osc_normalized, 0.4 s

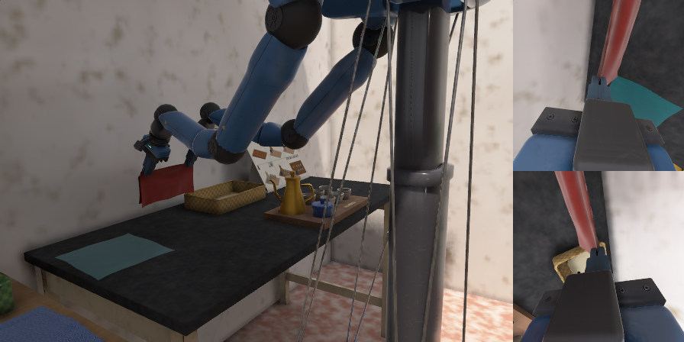R 744 -102 1012, 55 0 -83, 83 1 55, 2. L 744 95 1013, 55 -1 -84, -84 1 -55, 2. Base. Camera -366 951 1255, 59 -78 -18, -80 -60 -3

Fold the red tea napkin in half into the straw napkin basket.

[0.000, 0.000, 0.000, 0.000, 0.000, 0.000, 1.00, 0.000, 0.000, 0.000, 0.000, 0.000, 0.000, 1.00, 0.079, -0.742, 0.000]
